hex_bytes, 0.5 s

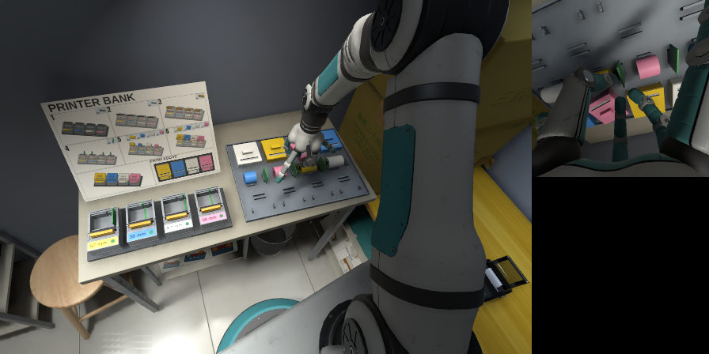R 178 711 545, 0 100 0, -57 0 82, 25, tips 0 -21 147, 113 -36 129, 12 16 147, -12 17 146, -113 -36 129. Base. Camera 815, 8 83 55, 100 -10 0

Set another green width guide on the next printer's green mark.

35A6CE8077F280B6A3D76800800800800800800800800800800800800800800800800800800
